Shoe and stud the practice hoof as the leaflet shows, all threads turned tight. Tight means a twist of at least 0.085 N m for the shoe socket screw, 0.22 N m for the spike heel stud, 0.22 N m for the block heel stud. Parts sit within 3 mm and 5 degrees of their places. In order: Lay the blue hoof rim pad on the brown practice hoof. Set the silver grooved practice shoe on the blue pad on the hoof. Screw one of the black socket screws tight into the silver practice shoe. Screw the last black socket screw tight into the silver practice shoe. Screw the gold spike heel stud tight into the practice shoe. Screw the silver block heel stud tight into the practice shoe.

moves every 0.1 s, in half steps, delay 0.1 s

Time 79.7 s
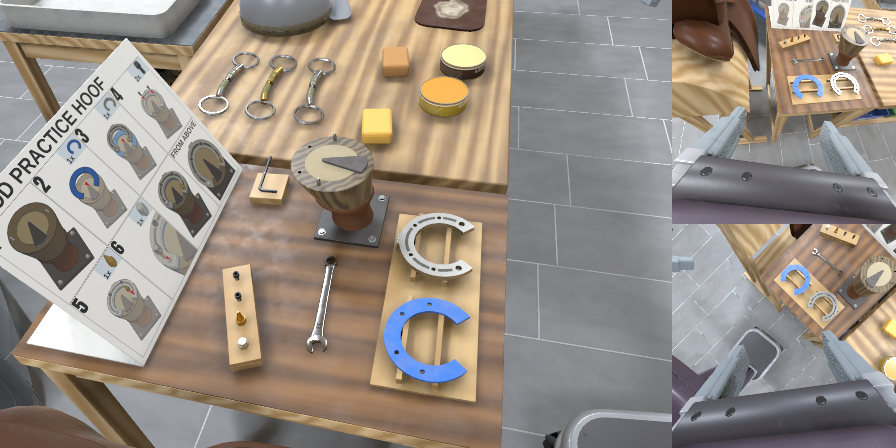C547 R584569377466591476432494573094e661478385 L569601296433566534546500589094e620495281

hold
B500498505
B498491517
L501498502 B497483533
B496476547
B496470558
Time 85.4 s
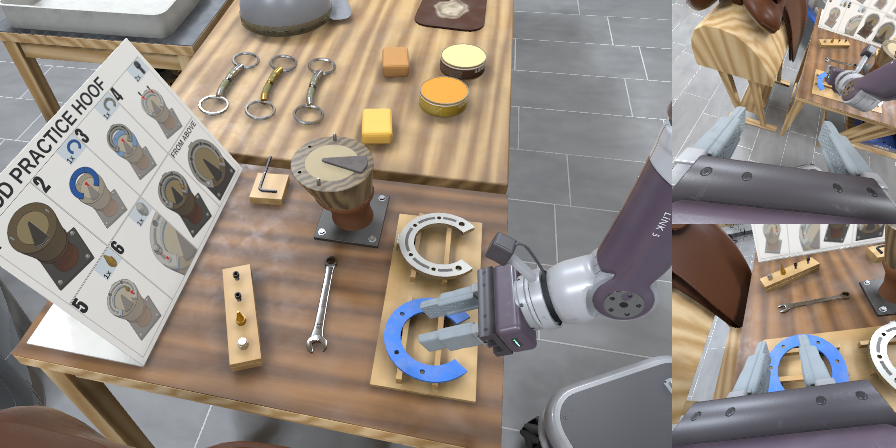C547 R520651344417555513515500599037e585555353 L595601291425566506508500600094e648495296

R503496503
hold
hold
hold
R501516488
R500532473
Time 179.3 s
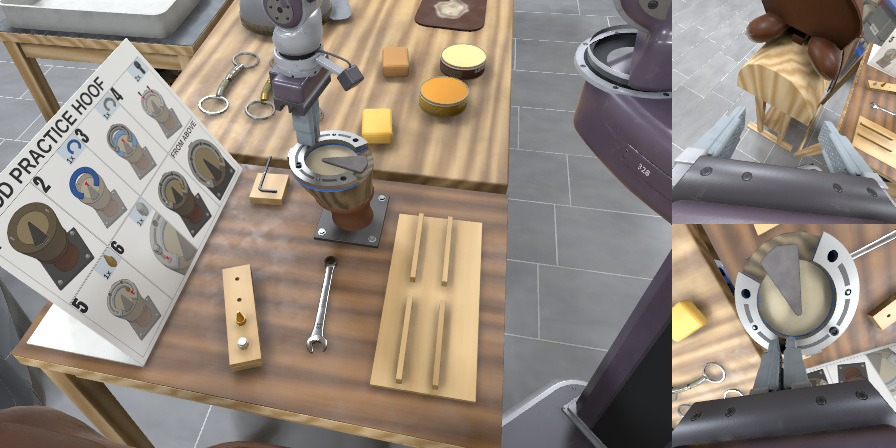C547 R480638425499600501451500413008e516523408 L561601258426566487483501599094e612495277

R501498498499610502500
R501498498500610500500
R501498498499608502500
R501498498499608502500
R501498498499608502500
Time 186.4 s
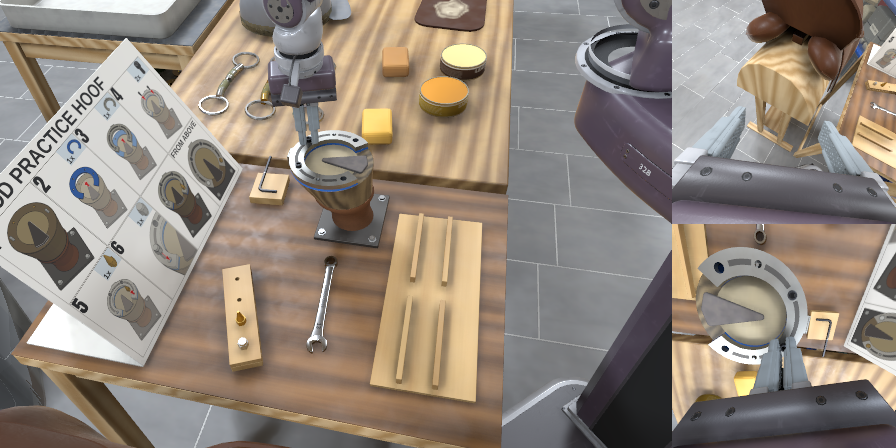C547 R480638425499600500400499500008e516523409 L561601258426566487483500599094e612495277

R501500498500608500500
R501500498499608502500
R499500498499592502500
R499500498500566500500
R499500498502538501500
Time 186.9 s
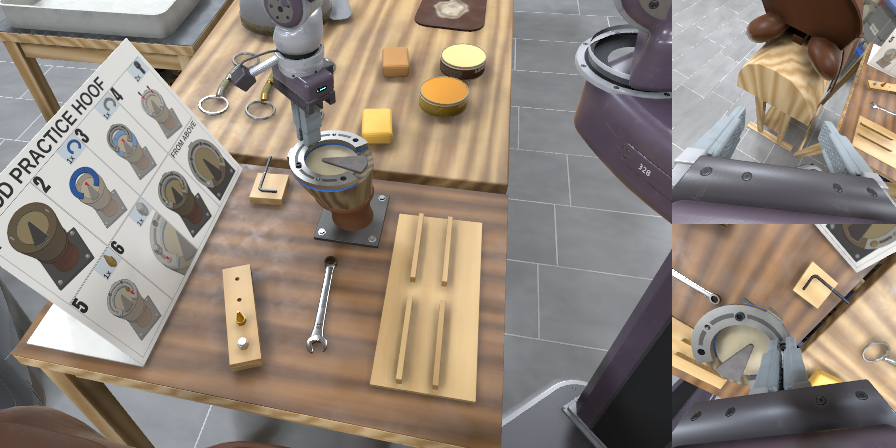C547 R480638425499600500445499584008e516523409 L561601258426566487483500599094e612495277

R499500498501516502500
R501498498500496500500
hold
hold
hold
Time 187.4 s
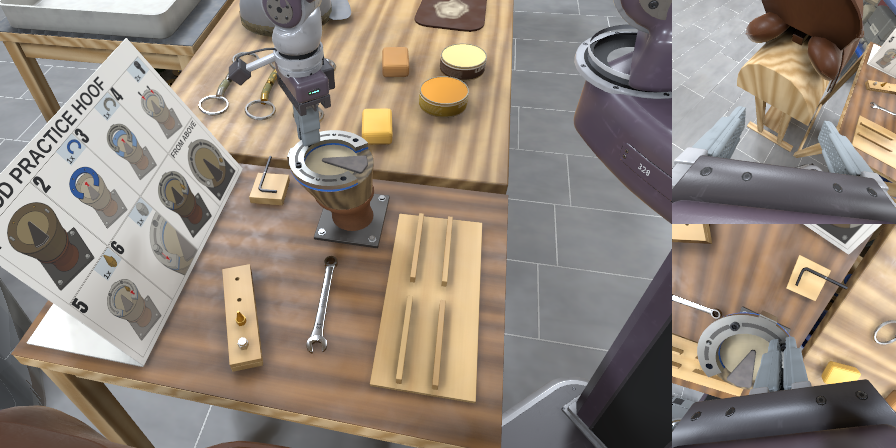C547 R480638425500600501458499591008e516523408 L561601258426566487483501599094e612495277

hold
R501498498500516500500
R501498498500530500500
R501498498499524502500
hold
hold
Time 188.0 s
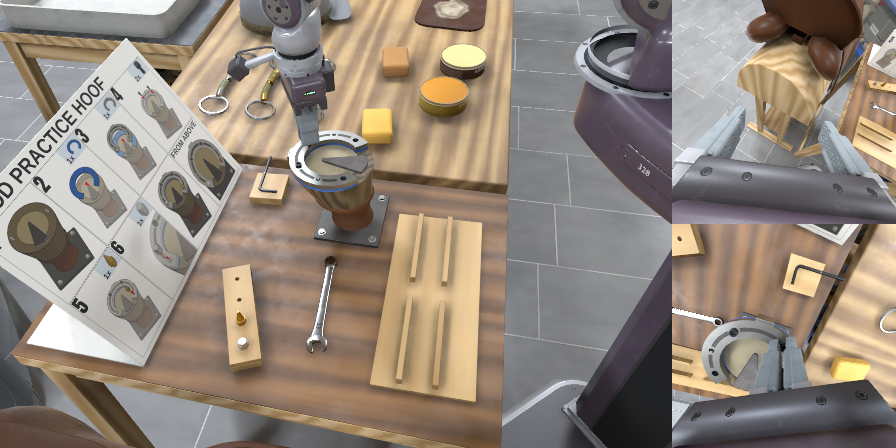C547 R480638425500600500471499596008e516523408 L561601258426566487483500599094e612495277

R502498499500500500520
hold
hold
hold
R502498501
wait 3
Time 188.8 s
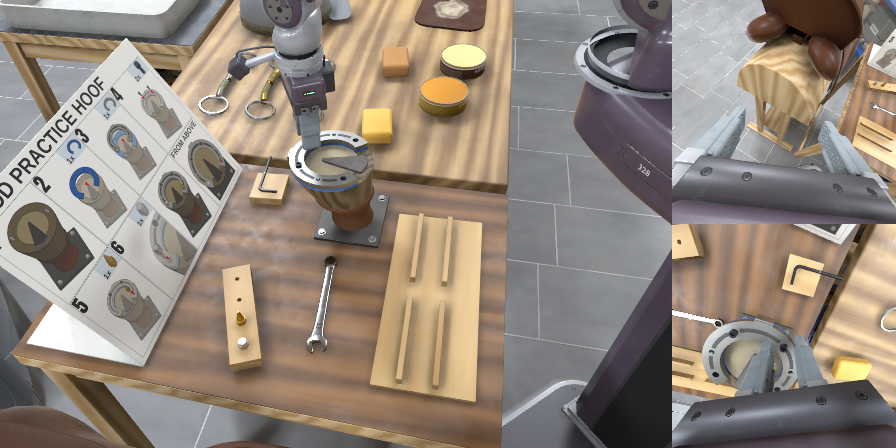C547 R480638425500600500472500596028e516524409 L561601258426566487483500599094e612495277

R500478494500480500500
R498462487500454500500
R489468459500430500500
R479484431501410498500
R472494417501402498500
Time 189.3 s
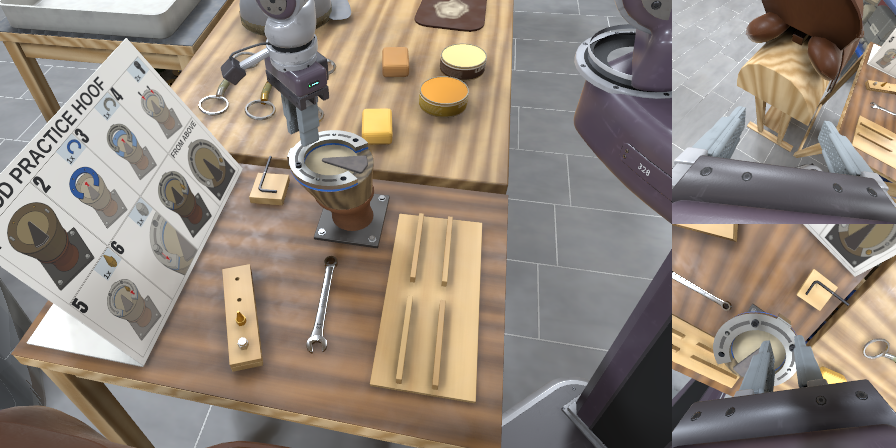C547 R478633418500600501436499577028e517519405 L561601258426566487483501599094e612495277

R469500414498400499500
R469508414498400499500
R469518414498400499500
R472528417498402499500
R472534419496402501500
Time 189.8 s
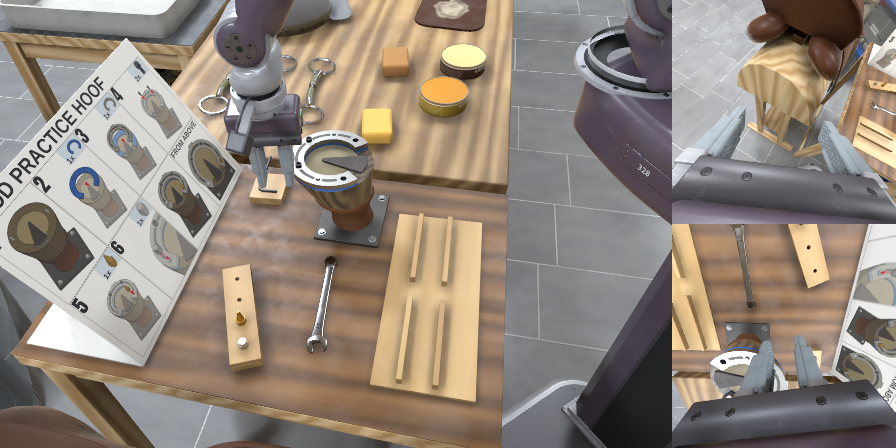C547 R469635395500600501400501491028e511522391 L561601258426566487483500599094e612495277

R474540419496400501500
R475544424498402499500
R473546423498400499500
R473546423498400501500
R474544426498402501500
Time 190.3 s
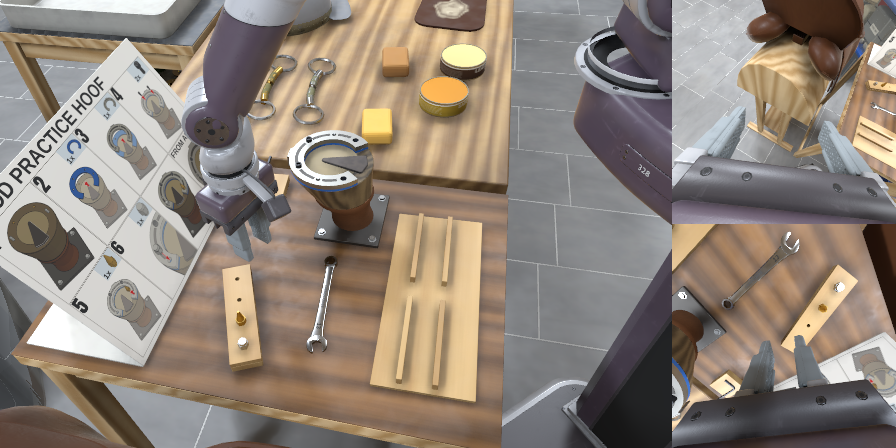C547 R461647373501600501450501414028e505535377 L561601258426566487483500599094e612495277

R476540432498406501500
R482532447498422501500
R489522461498444501500
R494512479499470502500
hold
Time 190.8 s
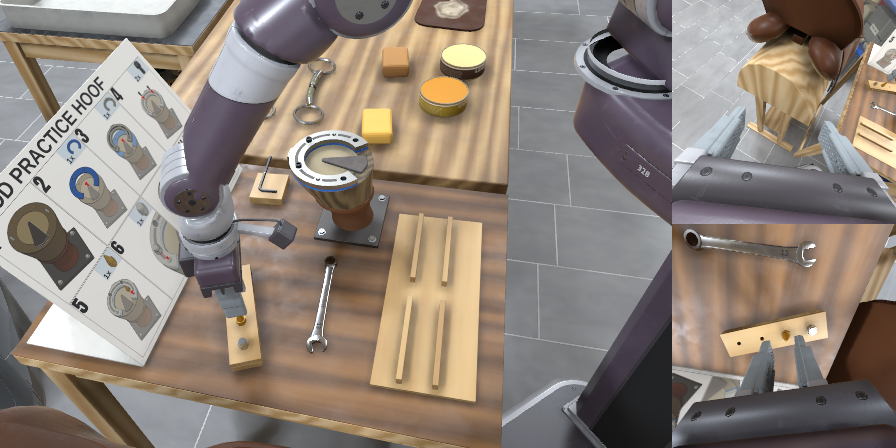C547 R456656358501600501519500402028e502548367 L561601258426566487483500599094e612495277

R500498500
hold
R502498501500500500500
hold
R502506499
R504520499498500499500
R504530501
